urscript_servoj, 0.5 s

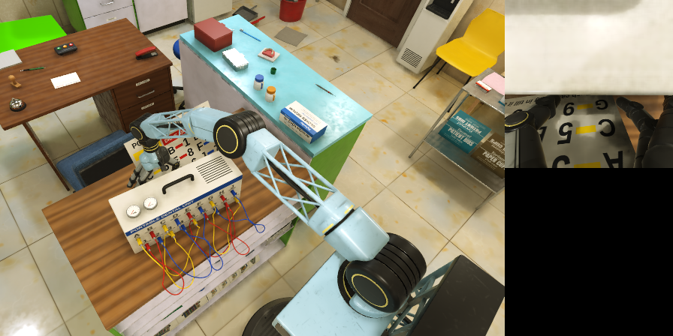R joints 2 80 19 48 -18 66 -64, 893 95 121, -20 3 -98, 23 97 -1, 100, tips 0 -63 176, 30 124 157, 0 60 178, -30 125 157. Torso joints 818. Base. Camera 147 449 1303, 36 -47 -80, -70 -71 9
servoj([0.0343, 1.3943, 0.3303, 0.8387, -0.3064, 1.1492, -1.1204])
rq_move(87)
set_thumb([0.000, -0.063, 0.176])
set_index([0.030, 0.124, 0.157])
set_middle([0.000, 0.060, 0.178])
set_ring([-0.030, 0.125, 0.157])
set_torso([0.818])
set_base([0.000, 0.000, 0.0000])

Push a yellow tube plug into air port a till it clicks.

servoj([0.0343, 1.3830, 0.3280, 0.8466, -0.3020, 1.1510, -1.1204])
set_middle([0.000, 0.061, 0.178])
set_torso([0.792])
set_base([0.000, 0.000, -0.0003])
